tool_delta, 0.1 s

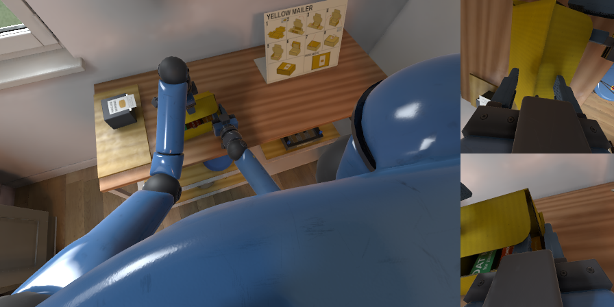R -57 654 500, -37 14 92, 93 6 37, 26. L -160 583 475, -6 95 32, 41 31 -86, 62. Base. Camera 767, 0 91 41, 100 0 0

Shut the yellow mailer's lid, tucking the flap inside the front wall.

R502504469501500499500 L500500500500500500499 B500500500
